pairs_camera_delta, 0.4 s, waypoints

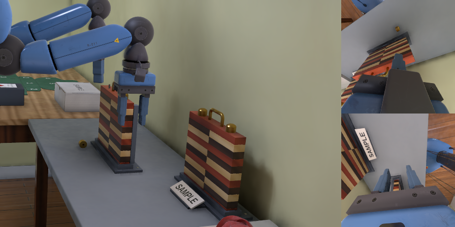R -99 16 1306, -9 97 23, -93 0 -38, 44. L -230 -111 1636, -3 97 24, 24 -22 94, 0. Base. Camera 520, 9 -97 -23

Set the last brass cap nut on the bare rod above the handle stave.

R: position x=+0 y=+0 z=+0 | L: position x=-21 y=+6 z=+0 rotation rx=-3.2 ry=+24.0 rz=+4.4 grip=+39 | base forward=+0 left=+0 turn_left=+0.0
